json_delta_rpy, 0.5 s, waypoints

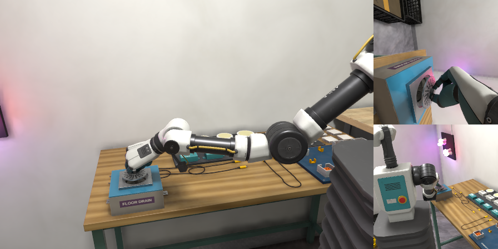R 713 -237 931, 46 -52 -72, 75 66 -1, 2, tips 15 34 125, 16 59 126, 7 44 65, -10 42 58, -22 41 52. Base. Camera 393 546 1384, 16 -93 -34, -99 -15 -4

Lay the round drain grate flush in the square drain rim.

{"arm": {"position": {"x": 1.6, "y": 0.8, "z": -0.9}, "rotation": {"roll": 0.1, "pitch": 0.0, "yaw": 0.0}, "grip": 0.00, "thumb": {"thumb_x": 1.0, "thumb_y": 7.0, "thumb_z": -2.0}, "index": {"index_x": 1.0, "index_y": -7.0, "index_z": -2.0}, "middle": {"middle_x": 0.0, "middle_y": 0.0, "middle_z": 2.9}, "ring": {"ring_x": 0.0, "ring_y": 0.0, "ring_z": 1.5}, "little": {"little_x": 0.0, "little_y": -1.0, "little_z": 1.5}}, "base": {"forward": 0.6, "left": -0.1, "turn_left": 0.0}}
